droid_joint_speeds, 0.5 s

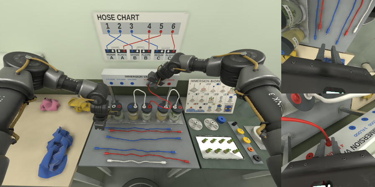R joints 96 16 -114 71 -36 6 -22, 720 -63 290, 38 43 -82, 2 88 47, 21. L joints 96 21 -126 113 -67 -8 88, 447 231 176, 0 17 -98, -100 2 0, 21. Torso joints 882. Base. Head 0 45. Camera 133 0 781, 71 0 -71, 0 -100 0

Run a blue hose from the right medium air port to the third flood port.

[0.29, 0.26, 0.04, 0.52, -0.15, -0.07, 0.22, 0.81, -0.09, 0.09, 0.00, -0.17, 0.03, -0.07, -0.23, 0.81, 0.005, 0.000, 0.000, 0.000, 0.00, 0.00]
